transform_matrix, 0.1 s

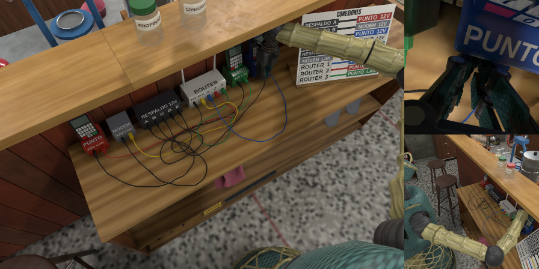R 799 -480 48, -1 0 -100, -12 -99 0, 10. Base. Camera 293 189 958, 40 -26 -88, -59 -81 -3
matrix: 0.993 -0.116 -0.012 0.799 -0.116 -0.993 0.003 -0.480 -0.013 -0.001 -1.000 0.048; gripper: 0.010
base: 0.000 0.000 0.000

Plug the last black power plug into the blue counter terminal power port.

matrix: 0.994 -0.110 -0.013 0.798 -0.110 -0.994 0.003 -0.480 -0.013 -0.002 -1.000 0.048; gripper: 0.021
